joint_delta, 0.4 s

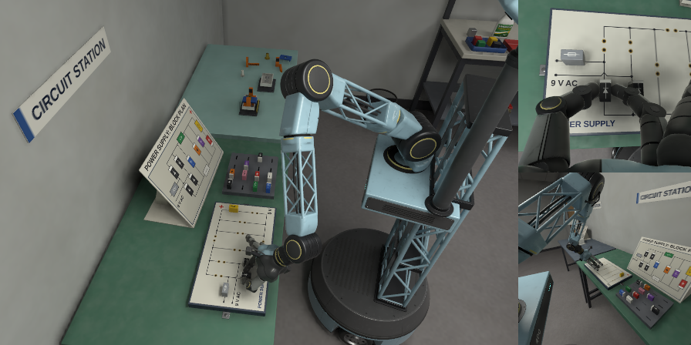R joints -29 56 47 114 76 -62 40, 476 557 38, 59 7 -81, 19 -98 5, 16, tips 0 -20 175, 30 126 156, 0 20 177, -30 126 156. Torso joints 516. Camera 243 1141 1127, 23 -68 -70, -94 -35 2

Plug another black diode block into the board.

R524462515509549493493504t500497500i500500500m500501500r500500501
